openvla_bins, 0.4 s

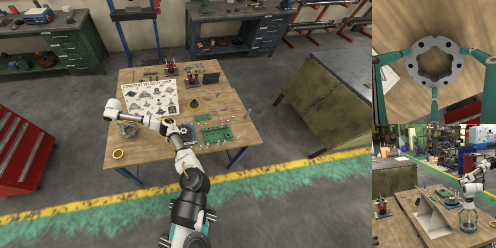R -456 49 1120, -1 56 83, -78 51 -35, 112, tips 0 -60 199, 54 33 200, -54 33 200. Base. Head -76 56. Camera 985, 0 -55 -83

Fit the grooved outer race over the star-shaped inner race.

134 125 123 128 128 128 143 128 113 131 147 138 135 109 138 135 128 128 128 128 128
